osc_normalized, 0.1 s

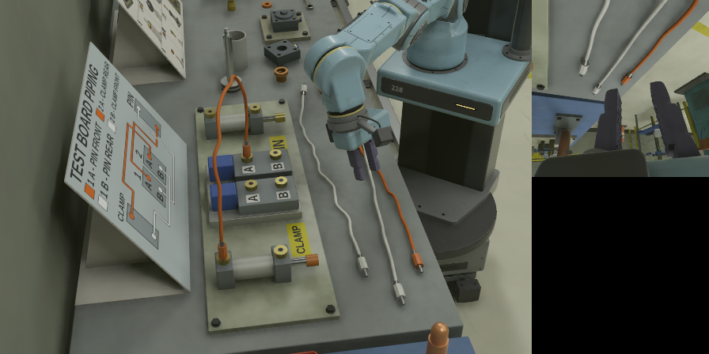R 784 135 125, 10 34 -94, -97 25 -1, 27. Base. Camera 1678 540 909, -64 -44 -63, -53 85 -5

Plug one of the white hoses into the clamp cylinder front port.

[0.079, 0.069, -0.017, 0.097, -0.042, -0.149, 0.26, 0.000, 0.000, 0.000]
